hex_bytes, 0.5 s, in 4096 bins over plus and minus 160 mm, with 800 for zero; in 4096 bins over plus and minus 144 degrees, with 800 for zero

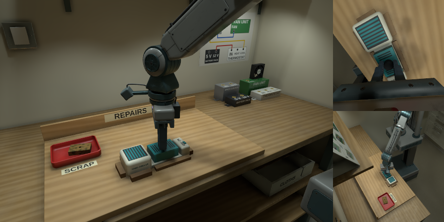R -12 312 488, -1 100 0, -13 0 99, 22. Base. Camera 387, 0 41 91, 100 0 0

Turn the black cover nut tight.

7FE7FA8047FE80094CFFF800800800
